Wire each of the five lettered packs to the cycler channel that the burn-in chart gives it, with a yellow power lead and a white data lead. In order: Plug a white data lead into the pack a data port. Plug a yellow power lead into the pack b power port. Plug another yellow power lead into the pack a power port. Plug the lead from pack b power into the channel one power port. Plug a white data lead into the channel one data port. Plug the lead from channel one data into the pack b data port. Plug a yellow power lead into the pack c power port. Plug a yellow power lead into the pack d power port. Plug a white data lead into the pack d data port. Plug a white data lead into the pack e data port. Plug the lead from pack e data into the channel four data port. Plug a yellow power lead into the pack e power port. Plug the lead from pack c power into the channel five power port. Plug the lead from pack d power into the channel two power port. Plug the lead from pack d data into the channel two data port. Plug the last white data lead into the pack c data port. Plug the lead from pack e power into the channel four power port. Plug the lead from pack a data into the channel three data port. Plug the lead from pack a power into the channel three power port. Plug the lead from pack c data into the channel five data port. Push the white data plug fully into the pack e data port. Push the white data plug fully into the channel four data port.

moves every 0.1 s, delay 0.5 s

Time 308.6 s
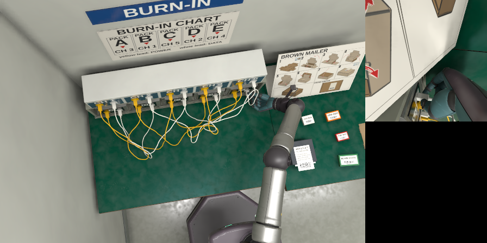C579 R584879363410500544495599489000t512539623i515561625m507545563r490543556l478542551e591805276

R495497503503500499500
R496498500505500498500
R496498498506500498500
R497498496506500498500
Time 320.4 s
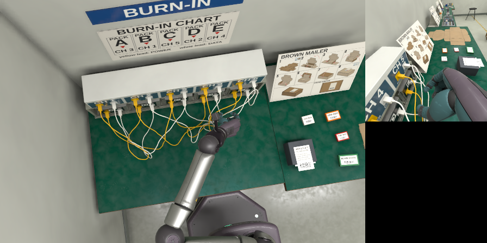C579 R548825320490576564599507507016t515525625i515570626m507542573r490540566l478539559e490777200

hold
hold
hold
hold
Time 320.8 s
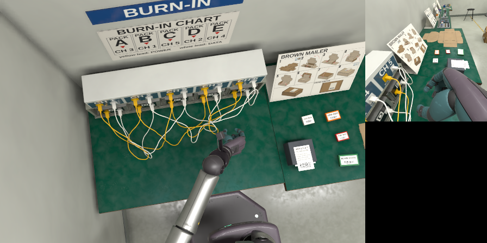C579 R551819304490577564599507507017t515525625i515570626m506543574r490540566l478539559e491772186

hold
hold
hold
hold
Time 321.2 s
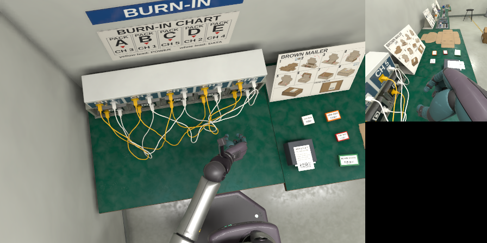C579 R551818301490577563599507507017t515525625i515570626m507544574r490540566l478539559e491772185

hold
hold
hold
hold
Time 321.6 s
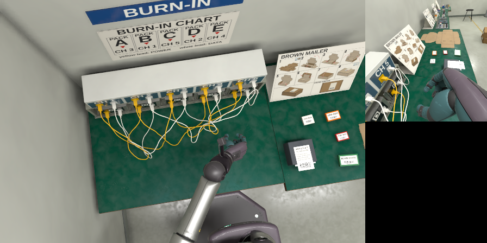C579 R551818301490577563600507507017t515525625i515570626m507544574r490540566l478539559e491772185

hold
hold
hold
hold
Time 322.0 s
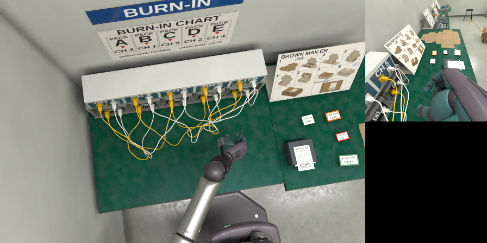C579 R551818301490577563600507507017t515525625i515570626m507544574r490540566l478539559e491772185

done
